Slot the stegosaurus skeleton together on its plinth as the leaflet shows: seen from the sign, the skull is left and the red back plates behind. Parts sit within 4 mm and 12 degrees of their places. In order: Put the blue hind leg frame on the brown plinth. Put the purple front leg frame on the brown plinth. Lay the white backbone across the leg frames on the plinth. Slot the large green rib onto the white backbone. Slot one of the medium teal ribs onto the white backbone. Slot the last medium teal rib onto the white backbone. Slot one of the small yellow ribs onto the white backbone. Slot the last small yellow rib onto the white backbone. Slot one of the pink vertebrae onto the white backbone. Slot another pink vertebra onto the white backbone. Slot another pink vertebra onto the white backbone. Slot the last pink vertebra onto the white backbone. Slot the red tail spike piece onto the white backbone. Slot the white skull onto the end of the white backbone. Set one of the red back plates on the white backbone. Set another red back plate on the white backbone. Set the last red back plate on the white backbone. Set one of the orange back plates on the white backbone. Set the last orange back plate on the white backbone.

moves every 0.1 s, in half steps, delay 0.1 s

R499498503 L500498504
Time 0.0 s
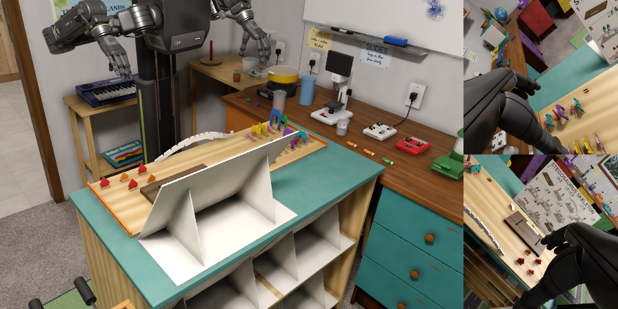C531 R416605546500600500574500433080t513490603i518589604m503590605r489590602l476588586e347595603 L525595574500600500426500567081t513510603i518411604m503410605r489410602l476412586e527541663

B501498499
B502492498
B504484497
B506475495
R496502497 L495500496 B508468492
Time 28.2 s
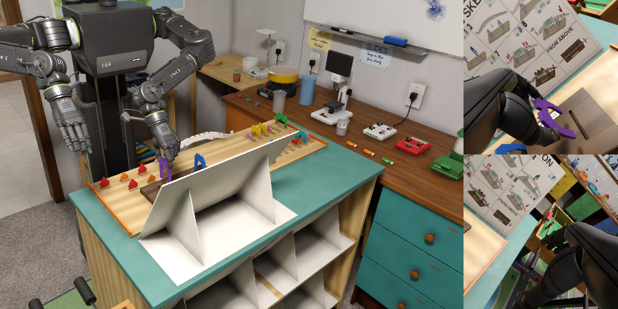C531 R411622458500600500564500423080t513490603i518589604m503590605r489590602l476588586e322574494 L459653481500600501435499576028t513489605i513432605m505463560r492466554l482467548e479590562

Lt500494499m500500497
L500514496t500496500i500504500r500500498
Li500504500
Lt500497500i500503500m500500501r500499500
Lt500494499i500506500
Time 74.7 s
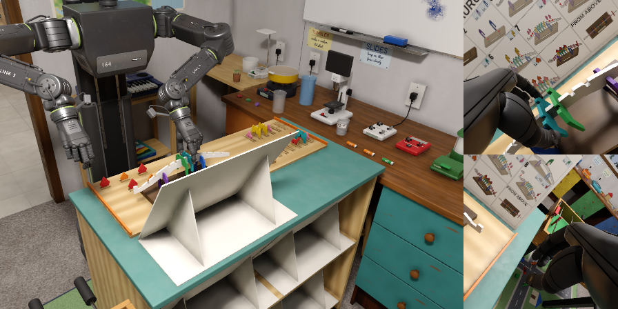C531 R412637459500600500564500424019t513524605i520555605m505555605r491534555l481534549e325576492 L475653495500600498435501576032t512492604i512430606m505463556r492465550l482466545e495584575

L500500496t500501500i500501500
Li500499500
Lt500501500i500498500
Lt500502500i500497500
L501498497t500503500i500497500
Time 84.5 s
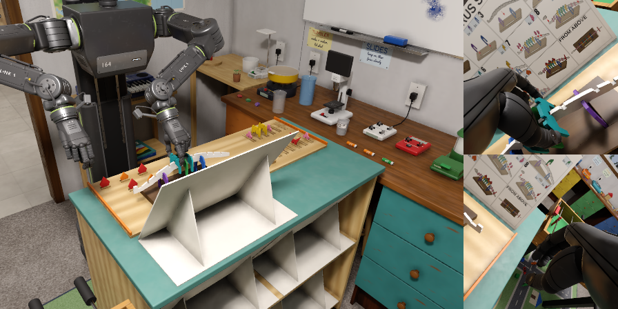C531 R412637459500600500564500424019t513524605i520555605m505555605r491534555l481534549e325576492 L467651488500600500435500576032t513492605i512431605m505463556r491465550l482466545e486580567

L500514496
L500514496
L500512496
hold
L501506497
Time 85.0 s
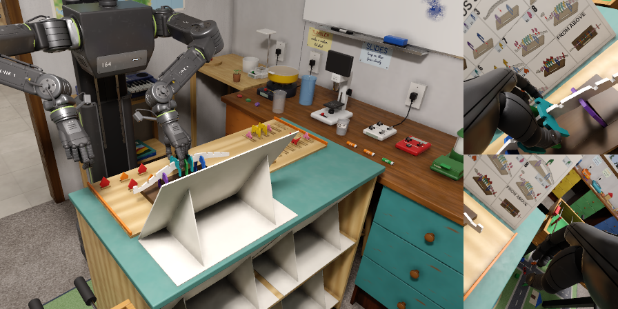C531 R412637459500600500564500424019t513524605i520555605m505555605r491534555l481534549e325576492 L467653488500600500435500576032t513492605i512431605m505463556r491465550l482466545e486581566

hold
hold
hold
Lt499497500i500503500
L499500498t500501500i500501500
Li500499500
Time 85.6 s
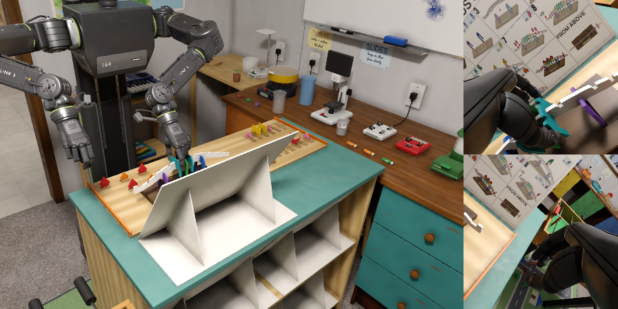C531 R412637459500600500564500424019t513524605i520555605m505555605r491534555l481534549e325576492 L467653488500600500435500576033t512492605i512430605m505463556r491465550l482466545e486581566

Lt500501500i500498500
Lt500502500i500497500
L501498497t500503500i500497500
L502480499t500508500i500491500m500500502r500500502l500500501
L507460505t500509500i500490500m500500504r500500503l500500502e515464515
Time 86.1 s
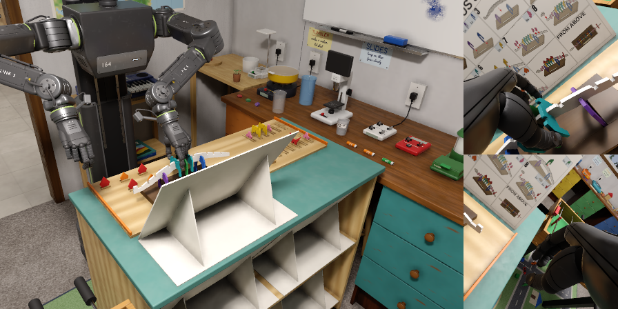C531 R412637459500600500564500424019t513524605i520555605m505555605r491534555l481534549e325576492 L467652488500600500435500576037t512495605i512427605m505463556r491465550l482466545e486581566

L523450531m500500505l500501504
L543450559
L561466588m500500502r500500502
L572482604m500500501l501501502e584464600
L579496612m500500501l501500501e583474612
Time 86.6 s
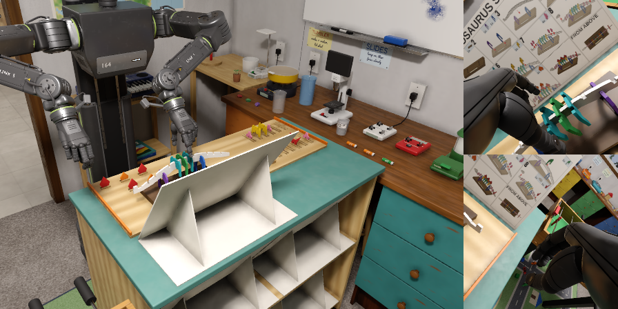C531 R412637459500600500565500424019t513524605i520555605m505555605r491534555l481534549e325576493 L475643498500600499435501576051t512504605i512417605m505464562r491465554l482467549e497572578

L580506614503502501500l501500501e577482617
L578514615r500501501e568488622
L579518616e560492627
L579522616
L579524616
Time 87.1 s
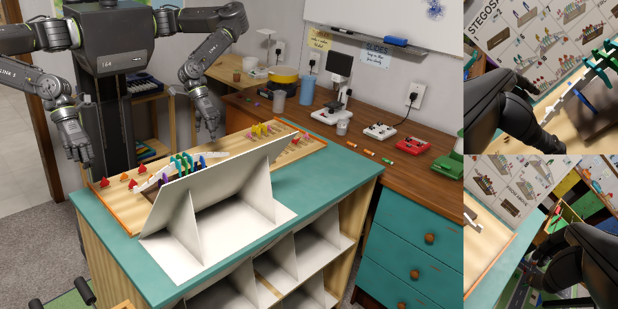C531 R412637459500600500565500424019t513524605i520555605m505555605r491534555l481534549e325576493 L490644518500600499436501577051t512504605i512417605m505464562r491466555l482467550e509570596

L578528615
L578530615e528532649
L577532613e517540650
L577534613e505550652
L577534613
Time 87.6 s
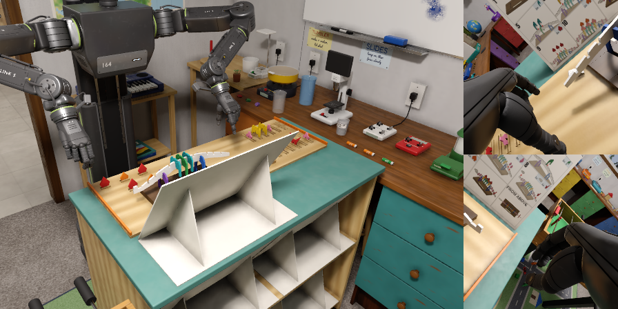C531 R412637459500600500565500424019t513524605i520555605m505555605r491534555l481534549e325576493 L506649542500600499436500577051t512504605i512417605m505464562r491466555l482467550e516574623

L577536613
Re502496499 L576538611e470538639
L576542611
L576544611
L573546606
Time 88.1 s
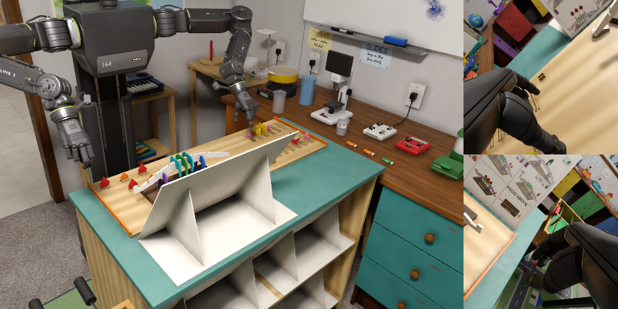C531 R412637459500600500565500424019t513524605i520555605m505555605r491534555l481534549e325576493 L524657567500600500436500577051t512504605i512417605m505464562r491466555l482467550e512583655

L561544588
L547540566
R500504496 L528528539
hold
hold
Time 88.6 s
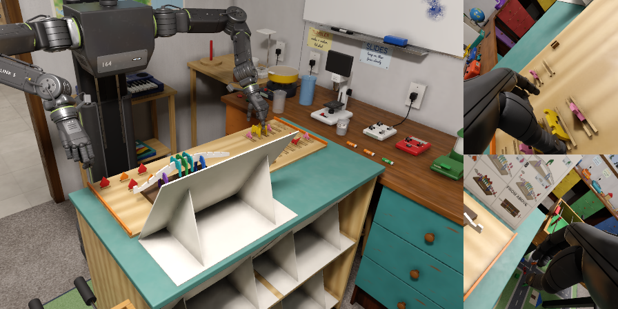C531 R412637459500600500564500424019t513524605i520555605m505555605r491534555l481534549e325576492 L534664582500600500436500577051t512504605i512417605m505464562r491466555l482467550e508585665

hold
hold
L500518496t500498500i500503500
L500534496t500493500i500508500
L500538496t500489500i500512500
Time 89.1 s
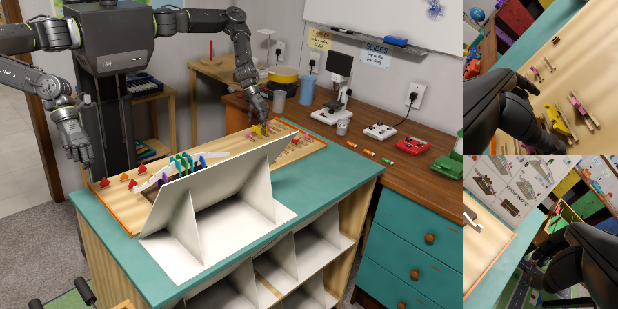C531 R412637459500600500564500424019t513524605i520555605m505555605r491534555l481534549e325576492 L535667583500600500436500577046t512501605i512421605m505464562r491466555l482467550e508586664

L499532498501500502500t500490500i500511500
L499522498t500491500i500510500
Lt500492500i500505500
Lt500502500i500502500
Lt501498499i501506499m500500498r500500499l500500499
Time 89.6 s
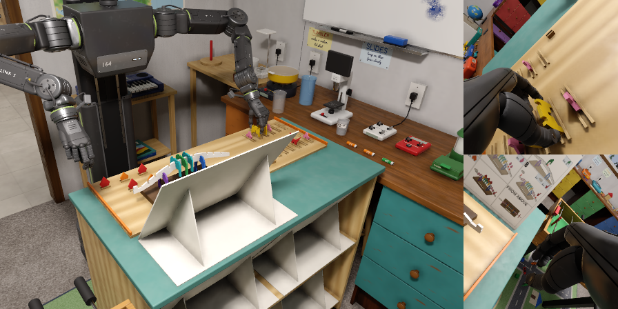C531 R412637459500600500565500424019t513524605i520555605m505555605r491534555l481534549e325576492 L534671583499600500436499577030t512490605i512433605m505464562r491466555l482467550e509587662

Lm500500497r500500497l500500498
Lt501494499i501506499
Lt500493500i500506500m500500497r500500498l500500498
Lr500500498l500500498
L500496496m500500497r500500498
L499486494l500499498
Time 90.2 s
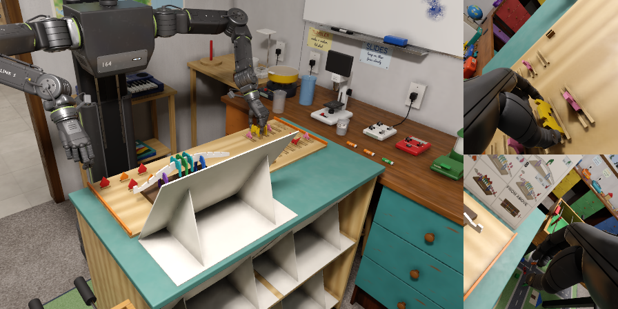C531 R412637459500600500564500424019t513524605i520555605m505555605r491534555l481534549e325576492 L535671583499600500436499577029t513491604i512435605m505463558r492466552l482467547e509587662

L492462486
L482436471r500499499
L464420442
L450416416
L437424396
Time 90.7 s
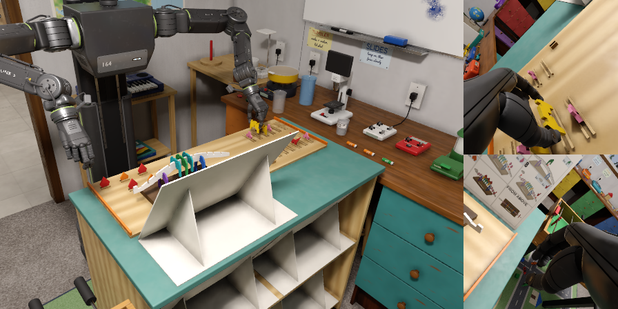C531 R412637459500600500564500424019t513524605i520555605m505555605r491534555l481534549e325576492 L531661577499600500436500577029t513491605i512435605m505464556r492465550l482466545e510585661

L429434386
L426444381
L424450377e529478386
L421454375e525476377
L420458373e515478369
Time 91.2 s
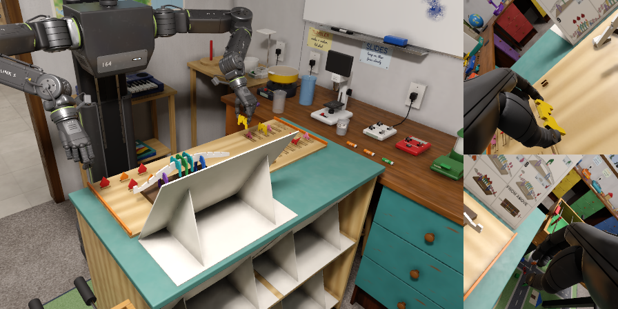C531 R412637458500600500564500424019t513524605i520555605m505555605r491534555l481534549e325576492 L518649557499600500436499577029t513491605i512435605m505464556r492465550l482466545e515582645

L420464373e505478363
Re500504500 L420470373
L419476371
L419482371e475492366
L418488369e463492365
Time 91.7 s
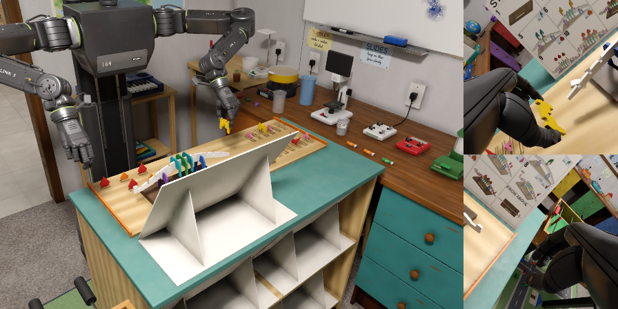C531 R412637458500600500564500424019t513524605i520555605m505555605r491534555l481534549e325576492 L500641530499600501436499577029t513491605i512435605m505464556r492465550l482466545e515578610

L418494369
L419508371
L423522375
L440540401497498499500
L458550432e460528435
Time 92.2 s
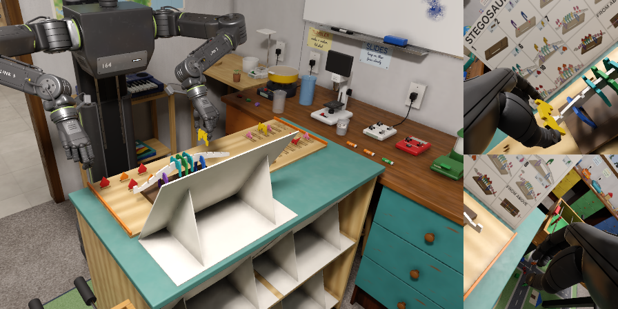C531 R412637458500600500564500424019t513524605i520555605m505555605r491534555l481534549e325577493 L484641504499600501436499577029t513491605i512435606m505464556r492465550l482466545e503580584

L477542462e476518465
Le491508487
hold
hold
hold
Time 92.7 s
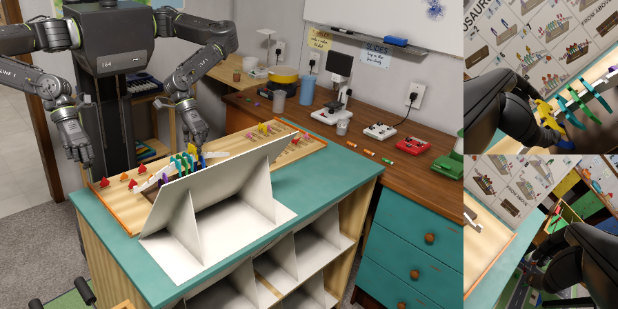C531 R412637459500600500565500424019t513524605i520555605m505555605r491534555l481534549e325576492 L480647498499600500435500576029t513491605i512435606m505464556r492465550l482466545e499583579

hold
L503504496500502500500
L503508496497504499500
L503512496
L500514496
L500516496500500500500
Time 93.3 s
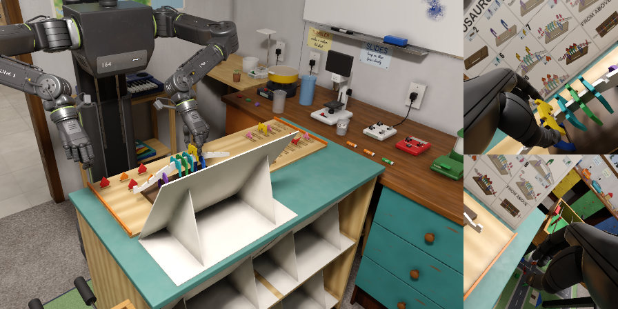C531 R412637458500600500564500424019t513524605i520555605m505555605r491534555l481534549e325576492 L480648498500600499436501577029t513491605i512435606m505464556r492465550l482466545e500584580

L500516496t499494500i501507499
L501516497
L501514497
L501514497
L501514497
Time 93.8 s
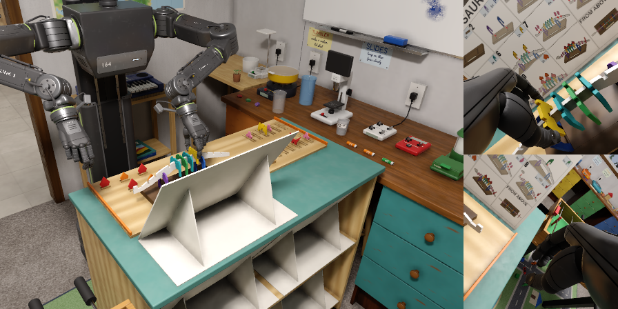C531 R412637458500600500564500424019t513524605i520555605m505555605r491534555l481534549e325576492 L480651498500600499436501577029t511491605i513436605m505464556r492465550l482466545e500585579

L501514497
L501514497
hold
hold
hold
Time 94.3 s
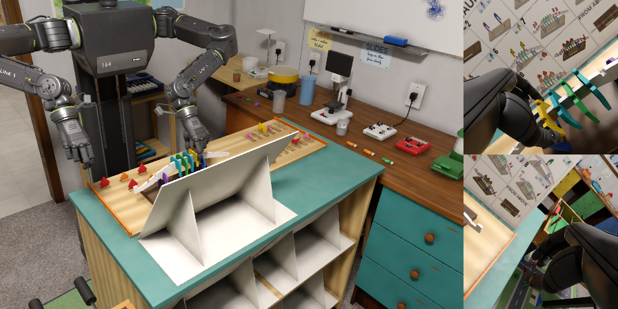C531 R412637458500600500564500424019t513524605i520555605m505555605r491534555l481534549e325576492 L480653498500600499436501577029t511491605i513436605m505464556r492465550l482466545e499586579

hold
Lt501495500i501504500
L498502496t500498500i500501500
Lt500501500i500499500
Lt500502500i500499500
L501500497t500502500i500499500
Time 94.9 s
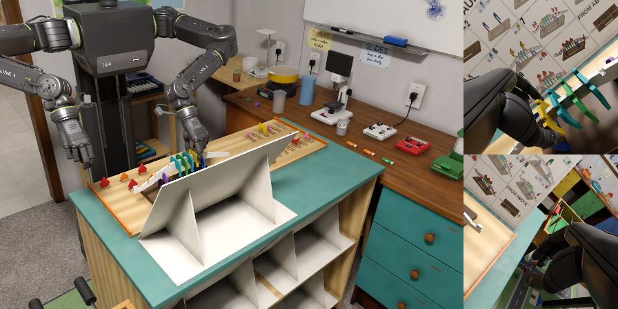C531 R412637458500600500564500424019t513524605i520555605m505555605r491534555l481534549e325576492 L480653498500600499436501577031t511492605i513434606m505464556r492465550l482466545e499586579

L501498497t500503500i500498500
L503482501t500505500i500493500m500500501r500500501l500500501
L507470510t501510500i500487500m500500503r500501502
L526468536t501511500i500486500m500500505r500502503l500500501
L544476565t501506500l500500501e550476571
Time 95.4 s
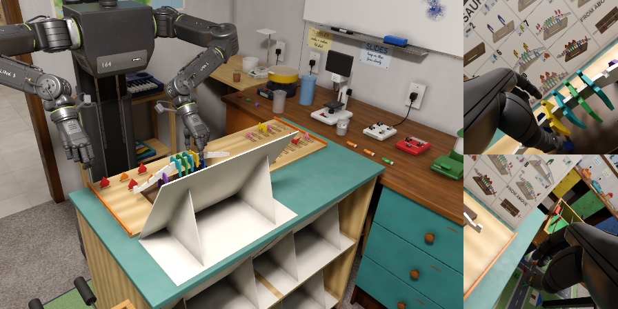C531 R412637458500600500564500424019t513524605i520555605m505555605r491534555l481534549e325576492 L481649500500600499436501577048t512503605i513421606m505464559r492467552l481466546e501584582

L563490591m500500503r500500502l500500501e559480600
L572502609l500500501e560486615
L577510617503500501500r500499502l501501503e557490631
L578514619e549494637
L578518619l500500501e538498638
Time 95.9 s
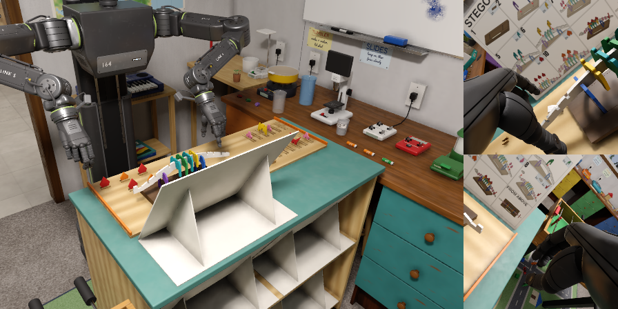C531 R412637459500600500565500424019t513524605i520555605m505555605r491534555l481534549e325576493 L496648521500600498436501577051t513504605i513417606m505464562r492466555l482467549e513581603

L579520621l500500501e528502640
L579522621e520504646
L579522621e509506647
L578522619e498506644
L578522619e487508639
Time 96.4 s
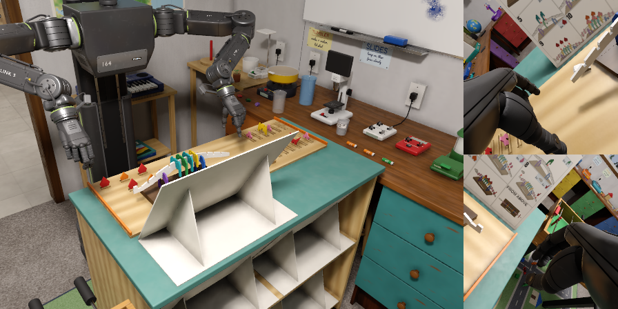C531 R412637459500600500565500424019t513524605i520555605m505555605r491534555l481534549e325576492 L513652545500600499436501577051t513504605i513417606m505464562r492466555l482467550e517582631

L578524619e478508635
L578526619e470508630
L578528619503500501500
L577528617
L576532616
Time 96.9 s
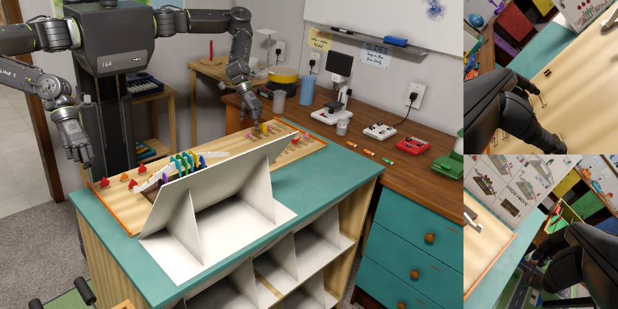C531 R412637459500600500564500424019t513524605i520555605m505555605r491534555l481534549e325576493 L529657570499600500436500577051t513504605i513417606m505464562r492466555l482467550e512584656

L574536612
L562540594
L546540568
L526530540
hold
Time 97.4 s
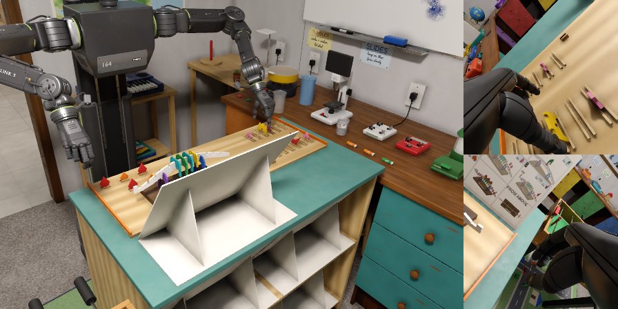C531 R412637459500600500564500424019t513524605i520555605m505555605r491534555l481534549e325576492 L541664588499600500436500577051t513504605i513417606m505464562r492466555l482467550e506586668

L505508504
hold
hold
hold
L498518496t500496500i500505500
L498534496502498499500t500490500i500510500
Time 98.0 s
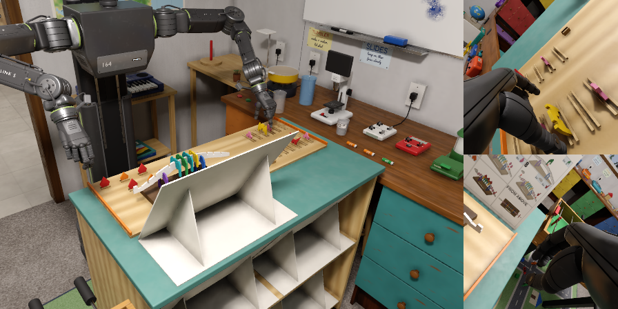C531 R412637459500600500564500424019t513524605i520555605m505555605r491534555l481534549e325576492 L542665588499600500436500577051t513504605i513418606m505464562r492466555l482467550e506586668

L498538496t500490500i500510500
L498532496t500491499i500510499
L498520496t500492499i500509499
L499514498t500493500i500504500
Lt500497500i500503500
